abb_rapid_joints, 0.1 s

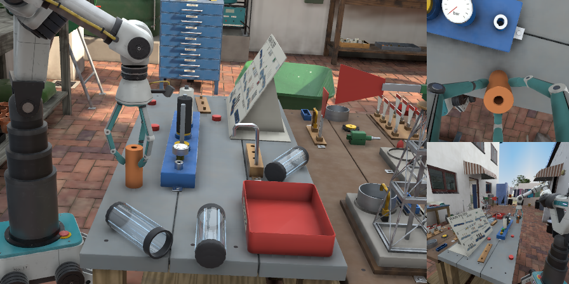R joints 53 132 -76 121 -75 60 -61, 197 -537 69, 0 1 -100, -64 -77 -1, 37, tips 0 -24 200, 23 13 199, -22 13 200. Torso joints 282. Base. Camera -129 -1680 574, 40 85 -36, 91 -40 6
MoveAbsJ [52.7,131.7,-75.6,121.4,-75.0,60.0,-60.8], vmax, fine, tool0;
g_MoveTo 37.4;
Set_thumb [0.0,-23.9,199.6];
Set_index [22.5,13.1,199.3];
Set_middle [-21.8,13.0,199.6];
Set_torso [281.5];
Set_base [0.0,0.0,0.0];

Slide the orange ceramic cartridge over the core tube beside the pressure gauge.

MoveAbsJ [52.7,132.0,-75.0,121.4,-74.6,60.6,-61.0], vmax, fine, tool0;
g_MoveTo 21.3;
Set_thumb [0.0,-9.9,195.6];
Set_index [4.5,3.1,193.3];
Set_middle [-4.8,2.0,193.6];
Set_base [0.0,0.1,0.0];
